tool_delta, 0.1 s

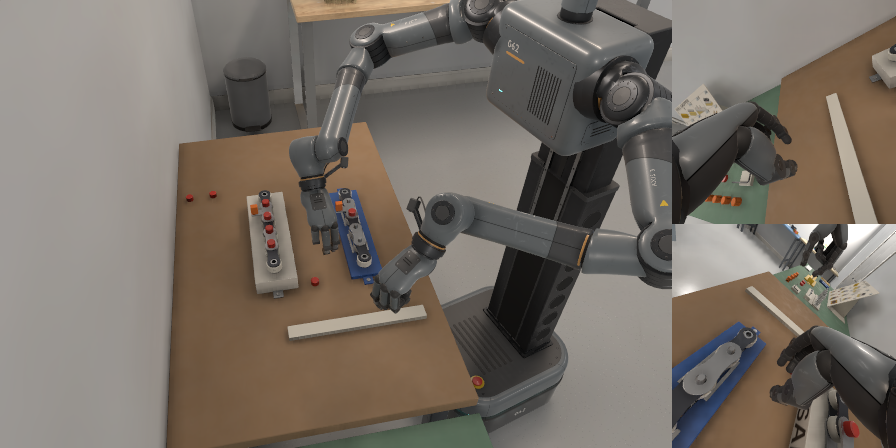R -36 943 928, 0 100 0, 24 0 -97, 31, tips 17 23 124, 26 70 125, 6 70 125, -13 40 67. L 100 857 673, 0 100 -1, 82 0 58, 13, tips 16 -26 123, 25 -67 125, 6 -44 75, -13 -40 66. Base. Camera 1012, -1 69 72, 100 2 0

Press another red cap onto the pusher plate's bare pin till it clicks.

R470536516501499494499t500500500i500500500m500500500r500500500 L500500500500500500501t500499500i500501500m500500500r500500500 B500500500
